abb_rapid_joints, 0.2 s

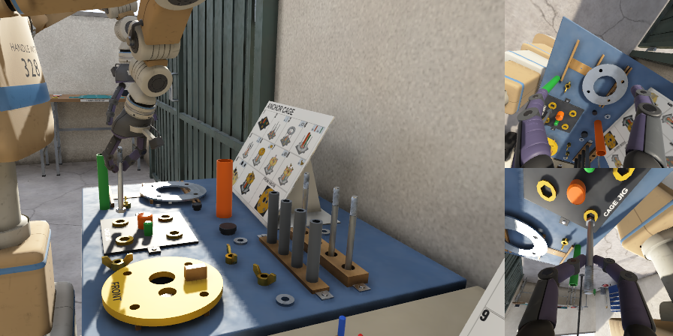R joints 105 3 -116 109 -32 12 -10, 248 47 145, -24 44 -87, -88 -48 0, 5, tips 0 -10 145, 0 11 146. L joints 131 46 -122 131 -71 20 21, 306 301 221, 0 0 -100, 86 50 0, 126, tips 0 75 146, 0 -74 147. Torso joints 548. Base. Camera 183 -869 367, 38 90 -24, 92 -38 3
T_ROB_R: MoveAbsJ [105.1,3.1,-116.0,108.9,-32.2,12.5,-10.2], vmax, fine, tool0;
T_ROB_R: g_MoveTo 4.6;
T_ROB_R: Set_thumb [0.0,-10.0,145.4];
T_ROB_R: Set_index [0.0,11.1,145.9];
T_ROB_L: MoveAbsJ [131.4,45.8,-121.8,130.9,-71.4,19.9,20.7], vmax, fine, tool0;
T_ROB_L: g_MoveTo 126.1;
T_ROB_L: Set_thumb [0.0,74.6,146.0];
T_ROB_L: Set_index [0.0,-74.0,146.6];
Set_torso [547.7];
Set_base [0.0,0.0,0.0];

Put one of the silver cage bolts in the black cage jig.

T_ROB_R: MoveAbsJ [104.3,2.4,-116.3,108.8,-32.0,11.7,-10.7], vmax, fine, tool0;
T_ROB_R: g_MoveTo 0.0;
T_ROB_R: Set_thumb [0.0,9.7,135.2];
T_ROB_R: Set_index [0.0,-18.9,128.9];
Set_base [0.2,0.1,0.0];
